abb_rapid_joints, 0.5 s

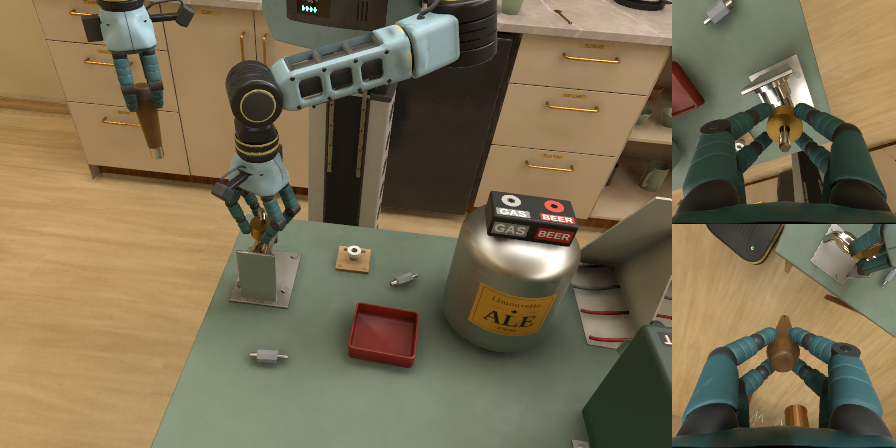R joints 94 48 -77 100 -84 105 -165, 475 -205 1107, 0 0 -100, 79 62 0, 11, tips 19 -14 130, 19 13 130, -19 12 130, -19 -13 130. L joints 92 6 -104 67 -83 78 -47, 524 -6 948, 0 0 -100, -29 -96 0, 22, tips 19 18 131, 19 -20 131, -19 -20 131, -19 20 131. Torso joints 738. Camera 1074 232 1464, -74 -16 -65, -25 97 4
T_ROB_R: MoveAbsJ [94.3,48.2,-77.2,100.2,-84.3,104.9,-165.1], vmax, fine, tool0;
T_ROB_R: g_MoveTo 11.2;
T_ROB_R: Set_thumb [18.7,-14.4,129.9];
T_ROB_R: Set_index [18.6,12.9,129.8];
T_ROB_R: Set_middle [-18.6,11.7,129.7];
T_ROB_R: Set_ring [-18.6,-12.9,130.3];
T_ROB_L: MoveAbsJ [91.9,6.3,-103.8,66.8,-82.8,78.1,-47.0], vmax, fine, tool0;
T_ROB_L: g_MoveTo 22.5;
T_ROB_L: Set_thumb [18.6,18.3,131.5];
T_ROB_L: Set_index [18.6,-20.4,130.9];
T_ROB_L: Set_middle [-18.6,-20.3,130.9];
T_ROB_L: Set_ring [-18.6,20.1,130.9];
Set_torso [737.6];

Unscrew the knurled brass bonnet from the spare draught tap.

T_ROB_R: g_MoveTo 0.3;
T_ROB_R: Set_thumb [17.9,-6.6,126.4];
T_ROB_R: Set_index [19.6,-1.4,123.3];
T_ROB_R: Set_middle [-17.6,-1.1,124.2];
T_ROB_R: Set_ring [-17.6,0.1,124.3];
T_ROB_L: MoveAbsJ [92.0,6.4,-103.8,66.9,-82.8,78.1,-47.0], vmax, fine, tool0;
T_ROB_L: g_MoveTo 3.0;
T_ROB_L: Set_thumb [18.6,11.1,130.1];
T_ROB_L: Set_index [18.6,-15.1,131.0];
T_ROB_L: Set_middle [-18.6,-13.9,130.9];
T_ROB_L: Set_ring [-18.6,14.0,130.3];
